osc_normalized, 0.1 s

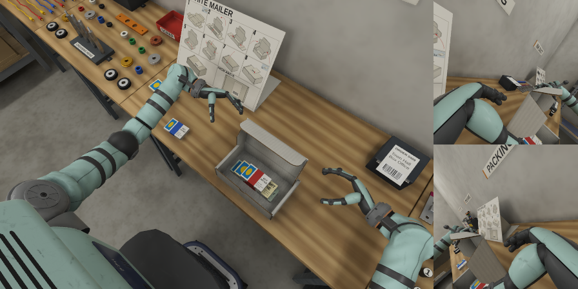R 527 -184 1016, -41 88 -26, 91 41 -3, 71, tips 13 -2 104, 18 81 106, 3 81 105. L 551 164 1015, -51 -82 -26, -85 52 3, 81, tips 13 8 104, 18 -86 105, 3 -87 105. Base. Camera 213 -143 1678, 32 35 -88, 63 -77 -8

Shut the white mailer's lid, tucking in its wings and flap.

[0.000, 0.000, 0.000, 0.000, 0.000, 0.000, -0.70, -0.001, 0.020, 0.001, 0.000, -0.012, 0.000, 0.000, -0.015, 0.000, 0.000, -0.013, 0.002, 0.000, 0.000, 0.000, -1.00, 0.000, 0.000, 0.000, 0.000, 0.000, 0.000, 0.000, 0.000, 0.000, 0.000, 0.000, 0.000]
